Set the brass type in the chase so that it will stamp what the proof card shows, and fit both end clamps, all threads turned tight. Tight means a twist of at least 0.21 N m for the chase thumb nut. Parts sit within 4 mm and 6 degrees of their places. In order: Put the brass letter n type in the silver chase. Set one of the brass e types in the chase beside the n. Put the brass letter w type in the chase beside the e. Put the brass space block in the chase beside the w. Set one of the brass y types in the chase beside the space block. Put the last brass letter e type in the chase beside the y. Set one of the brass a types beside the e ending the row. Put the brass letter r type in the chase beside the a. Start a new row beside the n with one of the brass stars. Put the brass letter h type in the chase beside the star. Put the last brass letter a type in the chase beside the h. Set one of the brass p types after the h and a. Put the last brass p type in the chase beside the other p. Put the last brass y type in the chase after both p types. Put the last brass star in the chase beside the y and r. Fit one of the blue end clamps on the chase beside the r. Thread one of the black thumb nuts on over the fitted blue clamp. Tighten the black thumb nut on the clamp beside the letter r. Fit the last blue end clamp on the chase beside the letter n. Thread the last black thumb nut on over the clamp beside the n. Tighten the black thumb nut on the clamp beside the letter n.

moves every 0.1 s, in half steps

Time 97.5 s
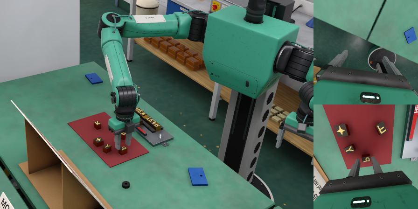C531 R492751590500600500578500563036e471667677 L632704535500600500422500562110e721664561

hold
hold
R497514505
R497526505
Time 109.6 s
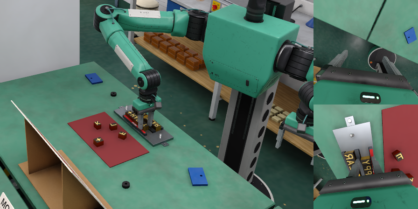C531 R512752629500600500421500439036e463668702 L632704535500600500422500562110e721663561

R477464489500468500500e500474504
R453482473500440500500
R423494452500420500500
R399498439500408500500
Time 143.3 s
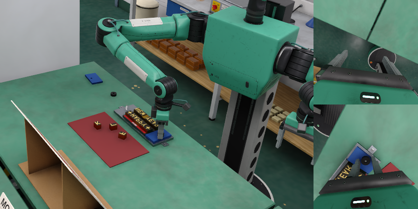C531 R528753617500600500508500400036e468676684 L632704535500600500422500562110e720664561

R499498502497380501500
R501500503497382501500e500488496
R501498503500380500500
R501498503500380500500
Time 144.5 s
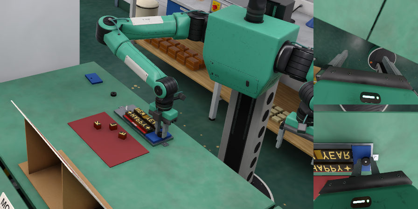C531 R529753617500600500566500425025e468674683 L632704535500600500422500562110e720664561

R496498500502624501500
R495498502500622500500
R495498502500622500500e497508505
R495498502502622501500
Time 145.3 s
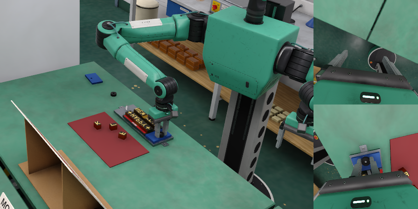C531 R529753616500600499412500452025e468679685 L632704535500600500422500562110e720664561

R496498505503622499500
R496498505503622499500e502514501
R496498505503622499500
R496498505503624499500
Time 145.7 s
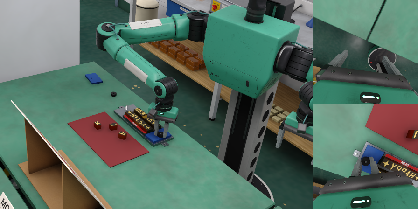C531 R528754616500600499404500529025e468682686 L632704535500600500422500562110e720664561

R496498503503622499500e502516501
R496498503503622499500
R496498503501624498500e501512503
R496498503500624500500
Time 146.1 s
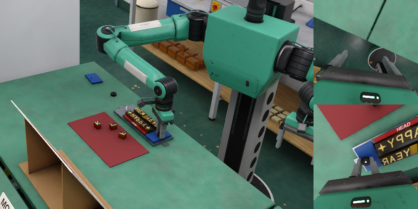C531 R528754617500600500474500597025e468685687 L632704535500600500422500562110e720664561

R496498503502622501500
R496498503503614499500
R496498503503572499500
R496498503500528500500
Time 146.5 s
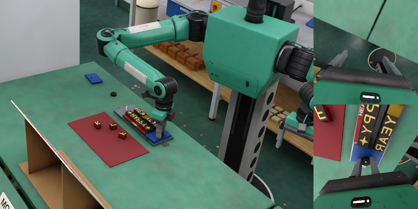C531 R528754617500600500546500589025e468689688 L632704535500600500422500562110e720664561

hold
hold
R497498501500452500511e502488492
R497498501500402500500
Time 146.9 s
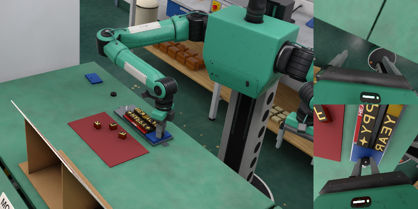C531 R528754617500600500544500590025e468688687 L632704535500600500422500562110e720664561

R499498502499382502500
R501498503497380501500e501482494
R501498503498380499500
R499498502500380500500
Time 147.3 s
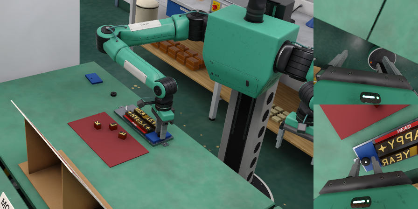C531 R528753617500600500450500586036e468684686 L632704535500600500422500562110e720663561

R499500502499380502500e498484495
R501498503497380501500
R500498504498380499500
R499498502498380499500e499482497
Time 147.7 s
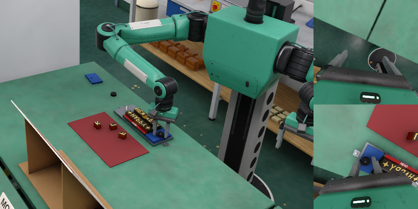C531 R528754617500600500401500514036e468682685 L632704535500600500422500562110e720664561

R499498502498382499500
R501498503499380502500
R501498503499380502500
R499498502498380499500e503486495
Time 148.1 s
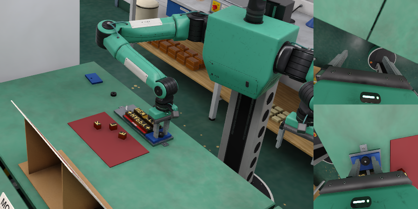C531 R528754617500600500420500440036e468678684 L632704535500600500422500562110e720664561

R499498502498382499500
R498498504498382499500
R500500504500380500500
R499498502499380502500e501484494
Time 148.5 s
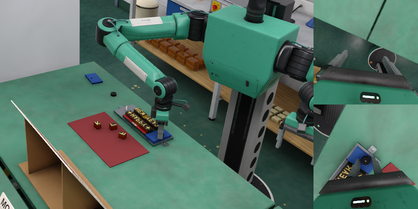C531 R528754617500600500508500400036e468676684 L632704535500600500422500562110e721664561

R501498503497380501500
R501498503498380499500
R499498502500380500500
R499498502499380502500e504488491
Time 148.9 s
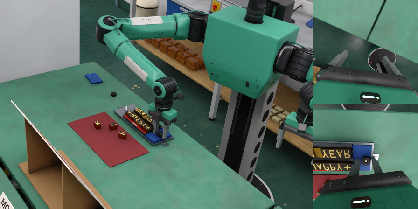C531 R528753617500600500576500435036e468673683 L632704535500600500422500562110e720664561

R501498503497380501500
R501500503500398500464
R499498502500480500500e503496495
R499498502500568500500
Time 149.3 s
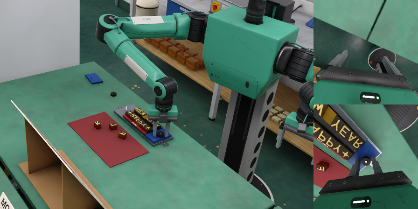C531 R528753617500600500600500500036e468671683 L632704535500600500422500562110e720664561

R499500502500612500500
R499500502501618498500e499512502
R501498503501618498500
R498498504502620501500
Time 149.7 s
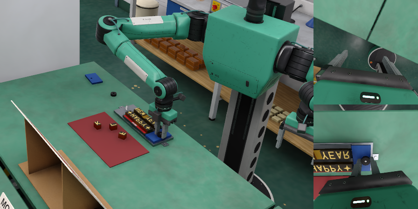C531 R528754616500600500565500424026e468674683 L632704535500600500422500562110e720664561

R498498504502622501500e500510500
R498498504500620500500
R499498502500620500500
R499498502501618498500e498510504
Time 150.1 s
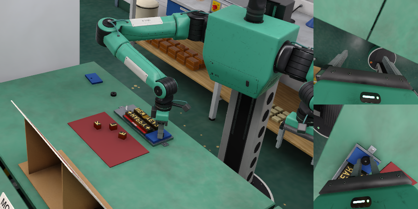C531 R528754617500600500481500402026e468677684 L632704535500600500422500562110e721664561

R499498502501620498500
R499498502503620499500
R497498501502620501500
R497498501500620500500
